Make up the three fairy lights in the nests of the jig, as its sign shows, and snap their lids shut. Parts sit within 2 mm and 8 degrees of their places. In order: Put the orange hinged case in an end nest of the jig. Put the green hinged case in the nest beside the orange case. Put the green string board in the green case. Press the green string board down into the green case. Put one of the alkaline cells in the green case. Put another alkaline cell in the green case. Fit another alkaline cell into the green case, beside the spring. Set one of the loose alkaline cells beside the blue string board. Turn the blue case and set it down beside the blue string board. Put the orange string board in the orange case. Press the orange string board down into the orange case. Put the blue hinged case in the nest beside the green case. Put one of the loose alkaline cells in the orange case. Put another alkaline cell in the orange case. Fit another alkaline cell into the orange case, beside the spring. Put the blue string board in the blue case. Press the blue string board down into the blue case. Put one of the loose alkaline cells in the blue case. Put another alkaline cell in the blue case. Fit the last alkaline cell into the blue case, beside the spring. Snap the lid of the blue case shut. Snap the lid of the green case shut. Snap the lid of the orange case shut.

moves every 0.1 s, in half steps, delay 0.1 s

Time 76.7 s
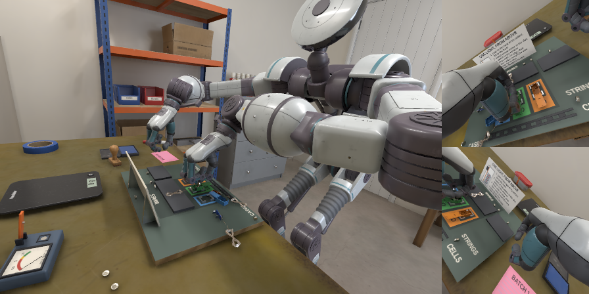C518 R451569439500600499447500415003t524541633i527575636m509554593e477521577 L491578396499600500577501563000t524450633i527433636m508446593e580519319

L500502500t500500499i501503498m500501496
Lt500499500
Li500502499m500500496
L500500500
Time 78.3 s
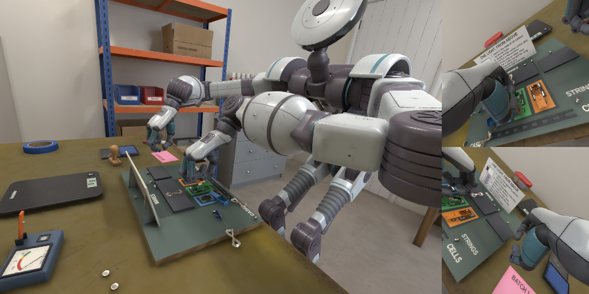C518 R451569439500600499447500415003t524541633i527575636m509554593e477521577 L491576396499600500577501563002t524458633i527425635m508446592e580518319

L503500502
L509500505
hold
L503500502
hold
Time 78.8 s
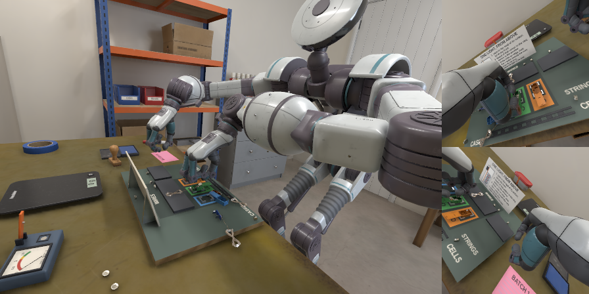C518 R451569439500600499447500415003t524541633i527575636m509554593e477521577 L492576397499600500577501563002t524458633i527425635m508446593e580518319

hold
L499500502499516502500t500501500i500499500
L499500502496534502500t500502500i500498500e529484483
L503500499493558507500
L503498499489578510500e577474463
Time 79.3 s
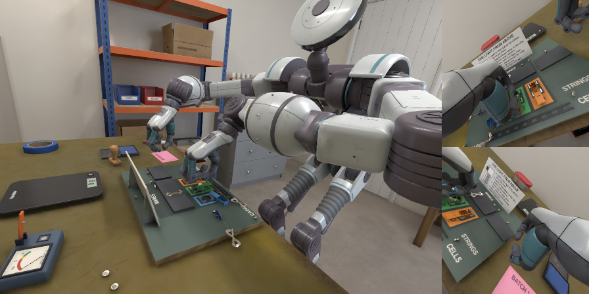C518 R451569439500600499447500415003t524541633i527575636m509554593e477521577 L492576397498600498586503551004t524459633i527424635m508446593e585516316

L503500499488590509500
L500498500488594509500e575460469
L502500501486594508500
L502498501484594507500e543444484
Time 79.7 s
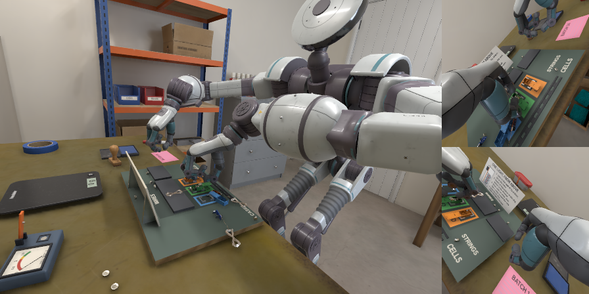C518 R451569439500600499447500415003t524541633i527575636m509554593e477521577 L492576397489599492599510490005t524460633i527423635m508446593e599509310

L501498503483588504500
L499498502482580503500e498426499
L499498502485566502500
L499498502487552502500
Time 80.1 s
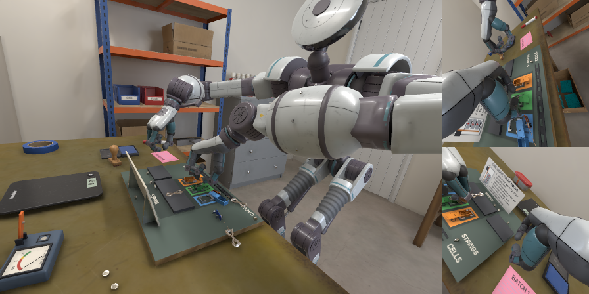C518 R451569439500600499447500415003t524541633i527575636m509554593e477521577 L492576398480597486576506436005t524460633i527423635m508446593e600496310

L499498502493532500500
hold
hold
hold
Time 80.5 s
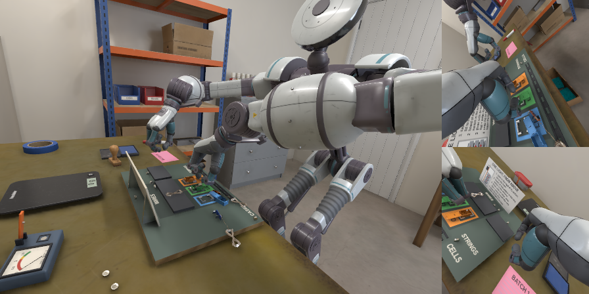C518 R451569439500600499447500415003t524541633i527575636m509554593e477521577 L492576398477596486563503422005t524460633i527423635m508446593e598492310

L498506499e497494501
L498514499e493500503
L498516499e493506503
L498512499
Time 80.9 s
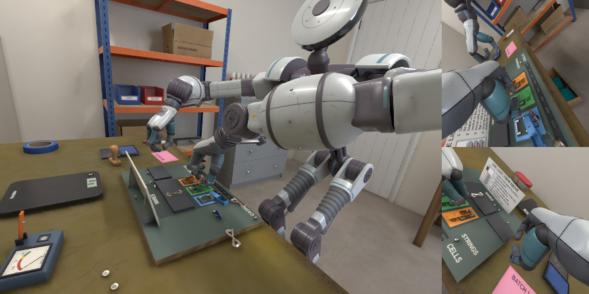C518 R451569439500600499447500415003t524541633i527575636m509554593e477521577 L491578398478596486563503422005t524460633i527423635m508446593e598492310

hold
L500502500
Lt500498500i500502500
Lt500494500i500505500
hold
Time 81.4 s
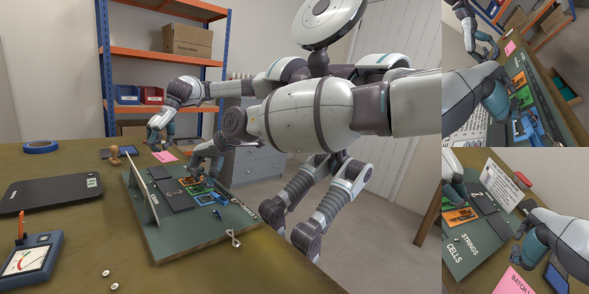C518 R451569439500600499447500415003t524541633i527575636m509554593e477521577 L491579398477596486563503422004t524459633i527424635m508446593e597492311

Li500505500
Lt500497500i500505500
Li500505500
Lt500501499i500501499
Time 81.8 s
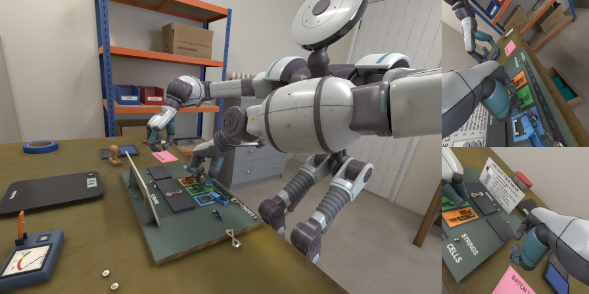C518 R451569439500600499447500415003t524541633i527575636m509554593e477521577 L491579398478596486563503422000t524455634i527429636m508446593e597492311

Lt501498497i501503497m500500498
Lt501494496i501505496m500501496
hold
Lt501493497i501506497m500500496
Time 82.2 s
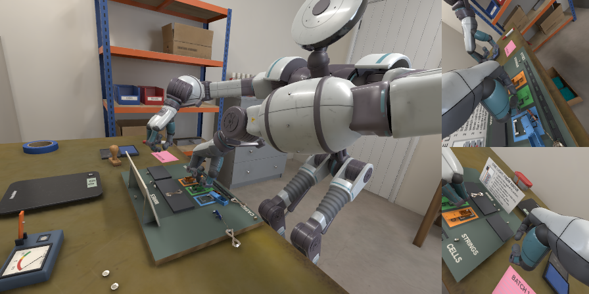C518 R451569439500600499447500415003t524541633i527575636m509554593e477521577 L491579398478596486563503422000t524455633i527430635m508446590e597492310

Lm500500496
Lm500500496
Lm500500496
hold
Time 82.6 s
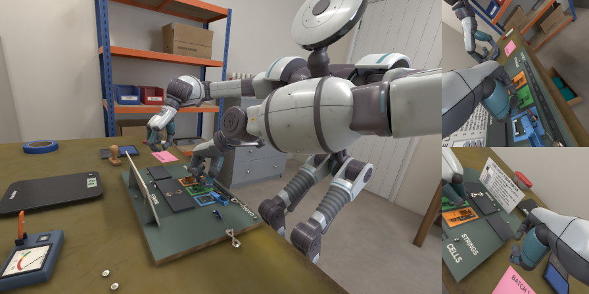C518 R451569439500600499447500415003t524541633i527575636m509554593e477521577 L491579398478596486563503422000t524455633i527430635m508446585e597492310

Lm500500496
hold
Lm500500497
L500498500m500499498
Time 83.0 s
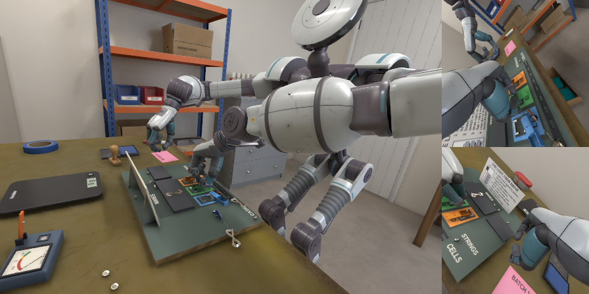C518 R451569439500600499447500415003t524541633i527575636m509554593e477521577 L491579398478596486563503422000t524455633i527430635m509446581e597492310

L500496500
L500496500m500498498
L500496500
hold
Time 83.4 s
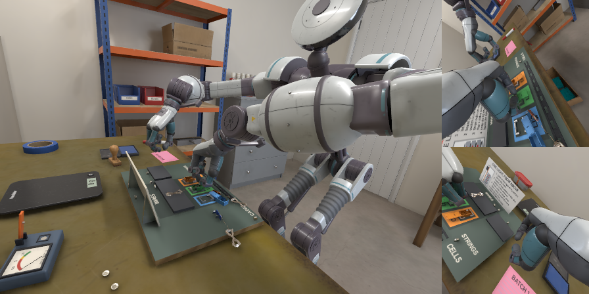C518 R451569439500600499447500415003t524541633i527575636m509554593e477521577 L491578398478596486563503422000t524455633i527430635m508444579e597492311

L500498500
hold
hold
L498500499506500490500
L495500497513498480500
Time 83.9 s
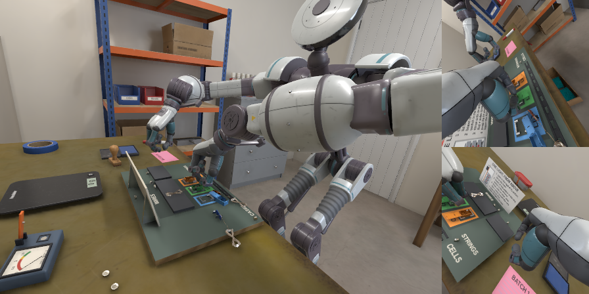C518 R451569439500600499447500415003t524541633i527575636m509554593e477521577 L491578398478597486563503422000t524455633i527430635m508444578e597491311

L491500495521496466500e480520506
L491502495529494457500e478546505
L491504495534496448500
L490502494535498447500
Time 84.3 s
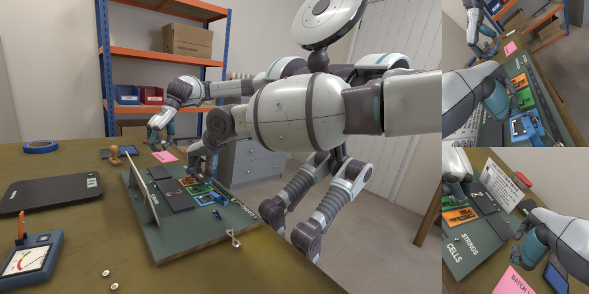C518 R451569439500600499447500415003t524541633i527575636m509554593e477521577 L491578397503600502566500424000t524455633i527430635m508444578e592497312

L492500498529500457500
L494502499522500469500
L497502501510500483500
L500500500e493498503
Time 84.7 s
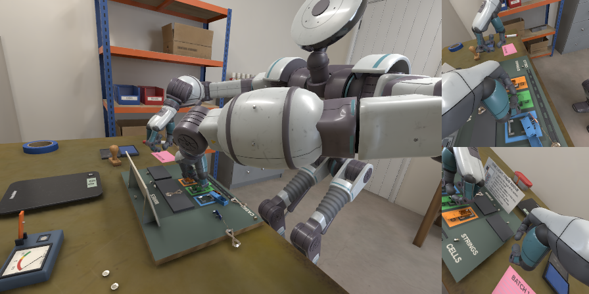C518 R451569439500600499447500415003t524541633i527575636m509554593e477521577 L491578398530593520565496424000t524455633i527430635m508444578e586505315

hold
hold
L498502499504500493500
L498504496508498486500
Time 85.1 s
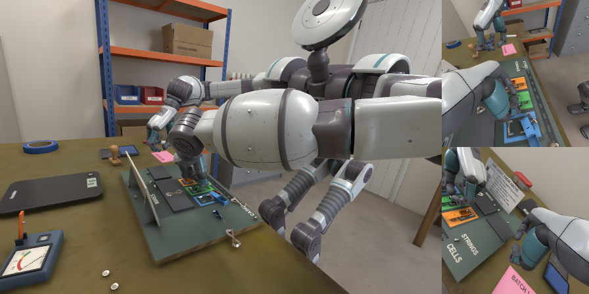C518 R451569439500600499447500415003t524541633i527575636m509554593e477521577 L491578398531593521565495424000t524455633i527430635m508444578e586504315

L499506497
L500506500
hold
L500504500
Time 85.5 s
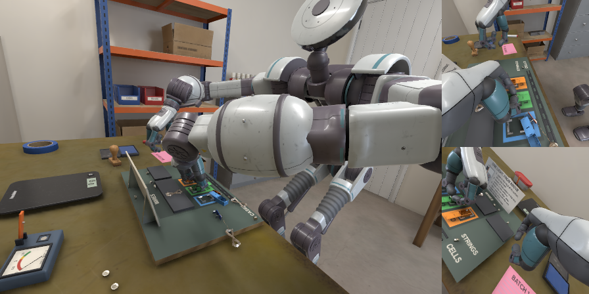C518 R451569439500600499447500415003t524541633i527575636m509554593e477521577 L491579397536590524565494424000t524455633i527430635m508444578e585506315

hold
L500502500501500498500
hold
hold
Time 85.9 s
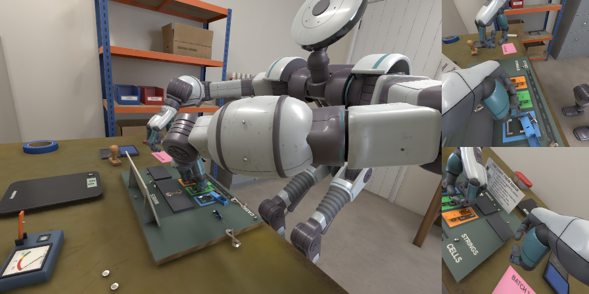C518 R451569439500600499447500415003t524541633i527575636m509554593e477521577 L491580397537590525565494424000t524455633i527430635m508444578e585507315

hold
Lt501497499i501503499
Lt499500500i500501500
Lt500501500i500499500
hold
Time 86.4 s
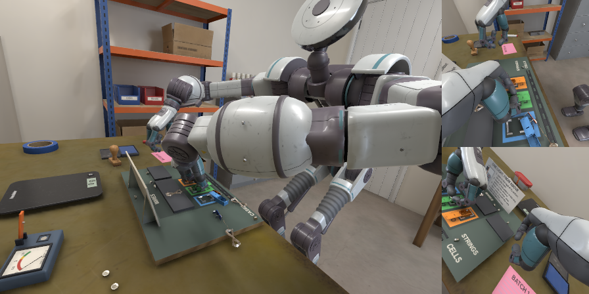C518 R451569439500600499447500415003t524541633i527575636m509554593e477521577 L491580397537590525565494424000t524455633i527430636m508444578e585507315

Lt500502500i499498500
Lt500505500i499494500m500501506
Lt500504500m500501507
Lm500500507
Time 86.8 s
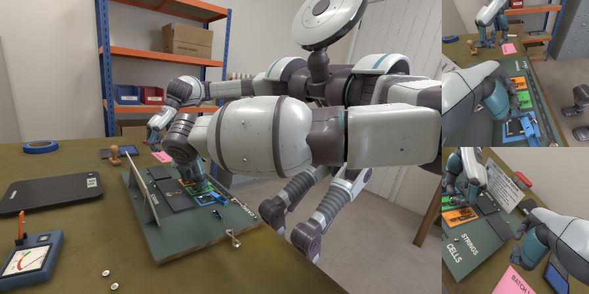C518 R451569439500600499447500415003t524541633i527575636m509554593e477521577 L491580397537590525565494424003t524459633i527426635m508445581e585507315

Lm500500507
Lm500500507
L500494500m500500503
L500484500m500500502
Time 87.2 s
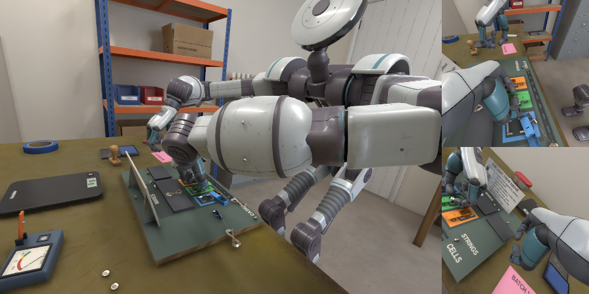C518 R451569439500600499447500415003t524541633i527575636m509554593e477521577 L491580397537590525565494424006t524460633i526423635m509445590e585507315

L500480500m500501502
L500488500m500500502
Lm500500502
Lm500500501
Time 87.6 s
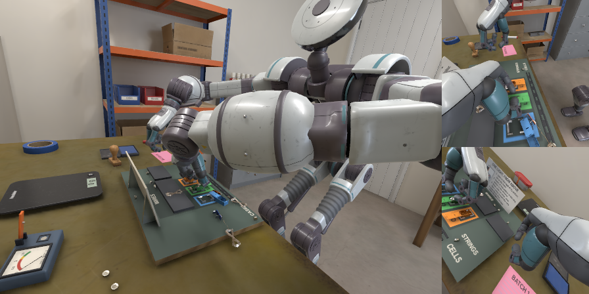C518 R451569439500600499447500415003t524541633i527575636m509554593e477521577 L491577397537590525565494424005t524460633i526423635m509445593e585505315

L500500500
L500502500497502505500
L501504503493506512500e504488498
L501508503493506515500
L501508503494506513500
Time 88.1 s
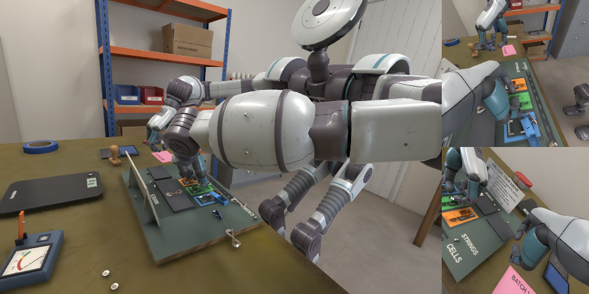C518 R451569439500600499447500415003t524541633i527575636m509554593e477521577 L491577397533592521563495423005t524460633i526423635m509445593e586504315

L502510501495504509500
L500508500
L500508500
hold
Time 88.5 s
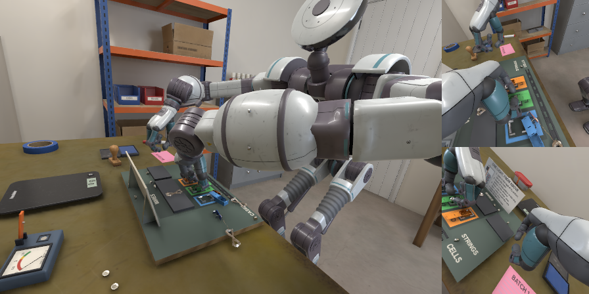C518 R451569439500600499447500415003t524541633i527575636m509554593e477521577 L491579398529594518562496422005t524460633i526423635m509445593e586505315

hold
Lt500498500i500502500
Lt500495500i500505500
hold
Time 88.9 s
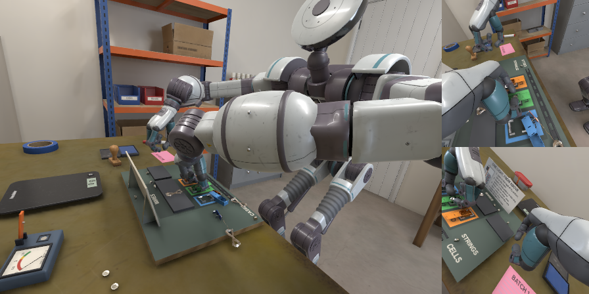C518 R451569439500600499447500415003t524541633i527575636m509554593e477521577 L491580398529594518562496422003t524458633i527425636m509445593e586505315

Lt500496500i500505500
Lt500497500i500505500
Li500505500
Lt500502500i500501499
